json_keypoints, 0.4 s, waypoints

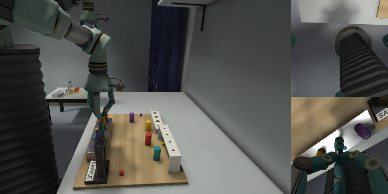R 302 -470 132, -1 0 -100, -99 10 1, 7, tips 0 -12 146, 10 5 146, -10 5 146. L 452 -25 360, 0 0 -100, 0 -100 0, 142, tips 0 82 147, 71 -41 147, -71 -41 147. Base. Camera 76 -1011 400, 58 74 -33, 79 -61 4
{"right": {"points": [302.2, -470.0, 252.0, 315.0, -471.7, 131.9, 288.0, -468.9, 132.0], "thumb": [0.0, -12.1, 146.2], "index": [10.0, 5.4, 146.2], "middle": [-9.9, 5.4, 146.4]}, "left": {"points": [452.2, -25.1, 480.5, 452.1, -106.0, 360.4, 451.8, 56.1, 360.6], "thumb": [0.0, 82.0, 146.6], "index": [71.1, -41.1, 146.5], "middle": [-71.1, -41.1, 146.5]}, "base": [0.0, 0.0, 0.000]}

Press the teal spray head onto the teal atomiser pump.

{"right": {"points": [302.9, -470.9, 239.7, 312.0, -471.9, 119.6, 292.1, -469.8, 119.8], "thumb": [0.0, -0.4, 140.6], "index": [-4.1, -3.2, 137.2], "middle": [5.0, -2.7, 136.8]}, "left": {"points": [452.5, -25.2, 480.4, 452.3, -106.2, 360.4, 452.0, 55.9, 360.4]}, "base": [0.0, -0.1, 0.000]}
